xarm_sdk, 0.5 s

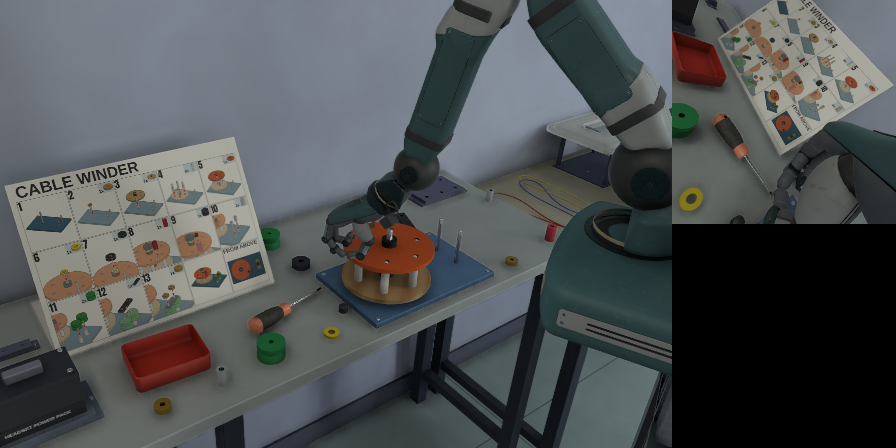R 518 38 139, 1 0 -100, 100 5 1, 0, tips 18 36 107, 19 53 108, 6 43 74. Base. Camera 41 937 787, 42 -76 -49, -86 -50 3
arm.set_servo_cartesian([517.9, 37.6, 138.7, 179.6, 0.1, 92.9])
arm.set_gripper_position(0)
arm.move_thumb(17.7, 36.1, 106.8)
arm.move_index(18.9, 52.9, 108.3)
arm.move_middle(6.3, 43.4, 73.7)
base.move(0.0, 0.0, 0.0)

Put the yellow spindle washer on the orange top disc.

arm.set_servo_cartesian([510.7, 69.7, 134.3, 179.6, 0.1, 96.9])
arm.set_gripper_position(213)
arm.move_thumb(16.3, 19.2, 107.9)
arm.move_index(16.7, 74.3, 107.3)
arm.move_middle(6.3, 43.6, 74.0)
